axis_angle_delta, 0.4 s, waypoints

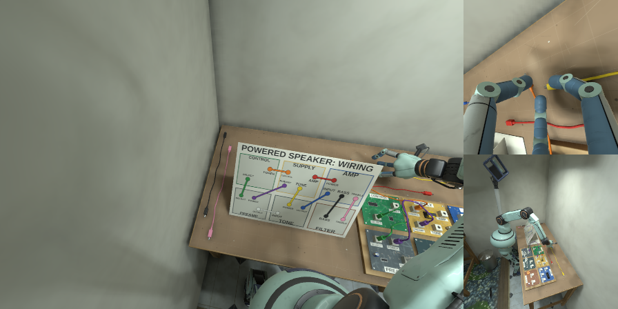R 547 -277 61, 51 38 -77, -61 -46 -64, 26, tips 0 -21 147, 18 10 147, -18 10 147. Base. Camera 37 224 754, 53 11 -84, 20 -98 0

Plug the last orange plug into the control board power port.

position: -1.2 1.9 2.0; rotation: -0.01 0.05 -1.00 9.6; index: 0.1 0.1 0.0; middle: 0.0 0.0 0.0
